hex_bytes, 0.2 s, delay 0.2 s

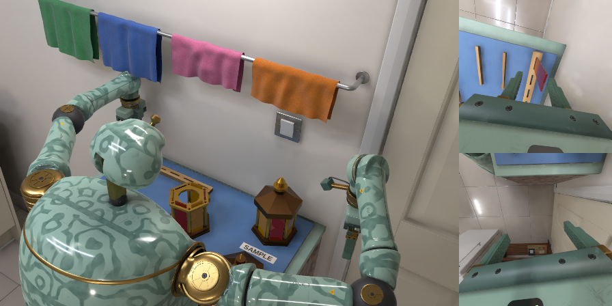R 333 845 799, 1 100 0, 33 0 94, 110. L -320 979 1424, -1 100 0, 52 0 86, 52. Base. Camera 1119, 2 60 80, 100 -4 0

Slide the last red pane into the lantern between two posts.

8008008008008008000008097FC809800800800FFB800800800
